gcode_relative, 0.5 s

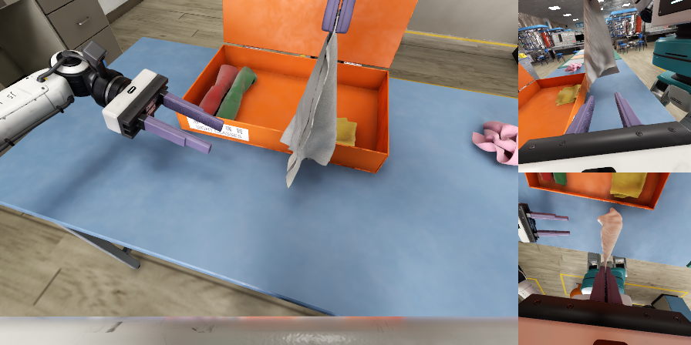R 407 -79 351, -41 12 -90, -28 -96 0, 2. L 461 91 129, -28 -91 -31, -96 29 0, 49. Base. Head 0 55. Camera 142 0 461, 57 0 -82, 0 -100 0

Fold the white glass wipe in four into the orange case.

T1 G91 G1 X-1.8 Y-1.0 Z-0.4 A1.5 B2.2 C-20.2 S0.4
